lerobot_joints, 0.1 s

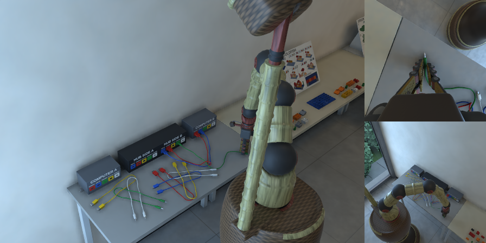R joints 35 41 36 82 0 20 108, 498 -326 19, 1 -1 -100, -61 79 -1, 9. Torso joints 341. Base. Camera -592 879 1423, 65 -46 -61, -57 -82 3
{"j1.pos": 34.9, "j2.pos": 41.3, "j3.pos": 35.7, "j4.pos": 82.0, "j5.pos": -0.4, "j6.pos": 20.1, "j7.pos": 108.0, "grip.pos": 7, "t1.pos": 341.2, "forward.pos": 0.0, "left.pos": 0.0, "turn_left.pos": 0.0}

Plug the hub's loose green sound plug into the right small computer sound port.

{"j1.pos": 34.7, "j2.pos": 40.1, "j3.pos": 35.6, "j4.pos": 82.7, "j5.pos": -0.4, "j6.pos": 20.8, "j7.pos": 107.1, "grip.pos": 0, "t1.pos": 341.2, "forward.pos": 0.1, "left.pos": 0.0, "turn_left.pos": 0.0}
